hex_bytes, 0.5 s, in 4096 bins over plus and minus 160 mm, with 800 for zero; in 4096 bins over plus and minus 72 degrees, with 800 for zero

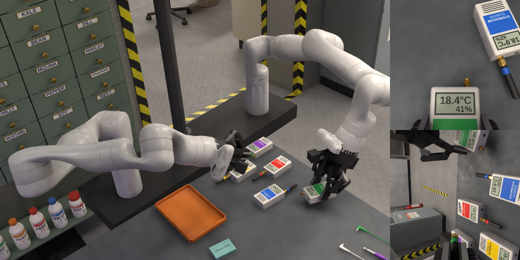R 47 797 939, 62 57 53, -44 82 -37, 8. L 256 919 916, -43 89 -14, -29 1 96, 44. Camera 971, -6 60 80, 100 10 0

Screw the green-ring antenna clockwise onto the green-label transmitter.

800800800800800800FF18D892779586A8A579D9B0
